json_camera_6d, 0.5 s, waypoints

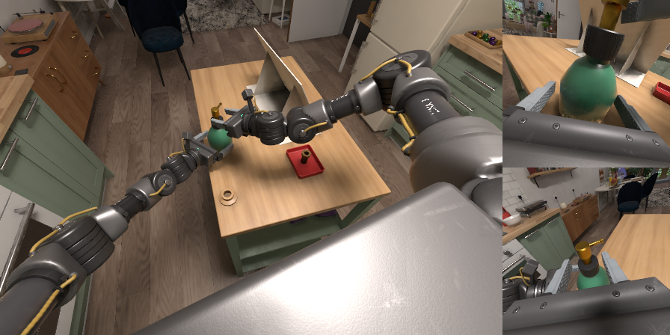R -98 -169 707, -74 -30 61, 63 -64 45, 56. L -126 -104 809, 53 -54 65, 84 44 -31, 110. Base. Head -24 55. Camera 650, 0 -58 -82
{"right": {"position": [-0.098, -0.169, 0.707], "rotation": [-0.252, -0.714, -0.653, 0.626, -0.635, 0.452], "gripper": 0.056}, "left": {"position": [-0.126, -0.104, 0.809], "rotation": [0.120, -0.715, -0.689, 0.840, 0.443, -0.313], "gripper": 0.110}, "base": [0.000, 0.000, 0.000], "head": [-0.422, 0.955]}

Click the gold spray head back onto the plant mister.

{"right": {"position": [-0.038, -0.133, 0.671], "rotation": [-0.252, -0.712, -0.655, 0.626, -0.636, 0.451], "gripper": 0.056}, "left": {"position": [-0.174, -0.068, 0.728], "rotation": [0.120, -0.712, -0.692, 0.838, 0.446, -0.315], "gripper": 0.110}, "base": [0.000, 0.000, 0.000], "head": [-0.422, 0.955]}
